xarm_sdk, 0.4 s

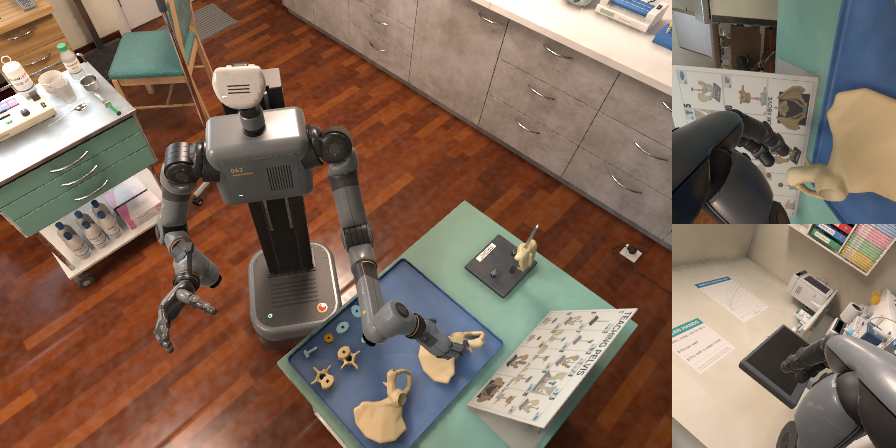R 572 -191 396, 81 56 17, 54 -83 17, 96, tips 17 -13 122, 29 106 123, 6 107 125, -18 107 121. L 606 438 149, -43 60 -67, -87 -46 15, 80, tips 17 1 123, 28 -95 125, 6 -95 125, -17 -95 121. Base. Camera 1037 110 1389, -57 6 -82, 15 99 -3
right.set_servo_cartesian([571.8, -191.3, 396.4, 45.6, -76.1, 168.2])
right.set_gripper_position(850)
right.move_thumb(16.8, -12.7, 121.9)
right.move_index(29.1, 106.0, 123.5)
right.move_middle(5.6, 107.0, 124.6)
right.move_ring(-18.0, 106.8, 121.1)
left.set_servo_cartesian([606.4, 438.2, 148.6, 167.5, 46.7, -71.2])
left.set_gripper_position(706)
left.move_thumb(16.9, 1.3, 123.4)
left.move_index(27.9, -94.7, 124.9)
left.move_middle(5.6, -95.4, 124.6)
left.move_ring(-16.9, -95.1, 120.9)
base.move(0.0, 0.0, 0.0)

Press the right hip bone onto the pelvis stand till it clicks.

right.set_servo_cartesian([571.7, -191.2, 396.6, 45.6, -76.0, 168.3])
left.set_servo_cartesian([631.5, 443.5, 98.8, 151.0, 56.5, -94.7])
left.set_gripper_position(708)
left.move_thumb(17.0, 1.0, 123.9)
left.move_index(27.7, -94.9, 124.9)
left.move_middle(5.6, -95.5, 124.6)
left.move_ring(-17.2, -94.9, 120.9)
